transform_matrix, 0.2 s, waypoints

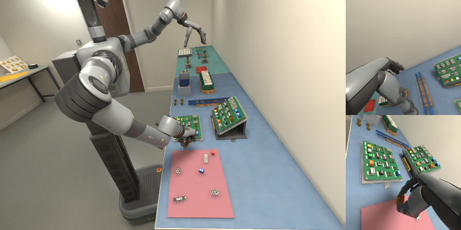R 351 -300 927, 0 1 -100, 88 48 1, 8, tips 16 29 123, 25 63 125, 6 44 65, -13 41 58. L 551 94 1323, 0 0 -100, -100 0 0, 96, tips 17 13 122, 29 -106 123, 6 -107 125, -18 -107 121. Base. Camera 222 -877 1509, 11 82 -56, 97 -22 -12
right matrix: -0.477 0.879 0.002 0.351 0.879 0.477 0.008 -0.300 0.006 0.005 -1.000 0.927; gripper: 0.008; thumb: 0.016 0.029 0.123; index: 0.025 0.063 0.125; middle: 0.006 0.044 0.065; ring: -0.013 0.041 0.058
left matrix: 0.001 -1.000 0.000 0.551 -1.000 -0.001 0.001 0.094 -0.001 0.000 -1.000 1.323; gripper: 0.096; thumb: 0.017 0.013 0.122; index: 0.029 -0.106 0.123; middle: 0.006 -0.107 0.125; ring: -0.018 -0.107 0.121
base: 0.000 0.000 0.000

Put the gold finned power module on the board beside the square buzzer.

right matrix: -0.615 0.788 0.009 0.367 0.788 0.615 0.010 -0.264 0.002 0.013 -1.000 0.925; gripper: 0.000; thumb: 0.019 0.039 0.121; index: 0.024 0.054 0.122; middle: 0.006 0.045 0.064
left matrix: 0.001 -1.000 0.000 0.551 -1.000 -0.001 -0.001 0.095 0.001 0.000 -1.000 1.322
